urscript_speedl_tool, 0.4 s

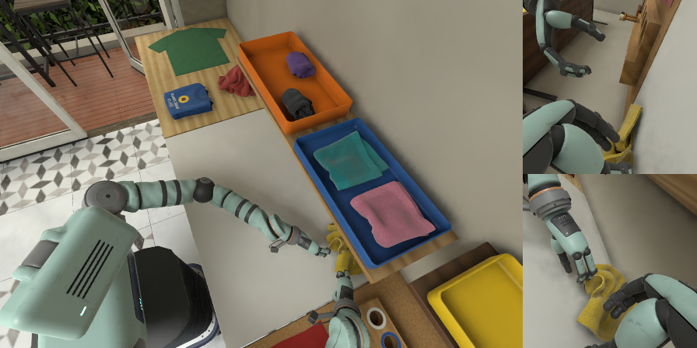R 240 811 80, 9 99 13, 37 -16 92, 44, tips 13 11 105, 18 67 105, 3 68 105. L 221 881 208, 65 75 12, -65 47 60, 24, tips 13 -21 105, 18 -58 106, 3 -58 105. Base. Camera 1696, 1 86 51, 100 -1 0

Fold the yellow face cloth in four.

speedl(in_tool([0.000, 0.000, 0.000, 0.00, 0.00, 0.00]), a=5) # right
rq_move(117) # right
set_thumb([0.000, 0.000, 0.000]) # right
set_index([0.000, 0.000, 0.000]) # right
set_middle([0.000, 0.000, 0.000]) # right
speedl(in_tool([-0.022, -0.017, 0.026, 0.00, -0.01, 0.00]), a=5) # left
rq_move(205) # left
set_thumb([0.001, -0.010, -0.001]) # left
set_index([0.000, 0.008, -0.001]) # left
set_middle([0.000, 0.005, 0.000]) # left
set_base([0.000, 0.000, 0.000])
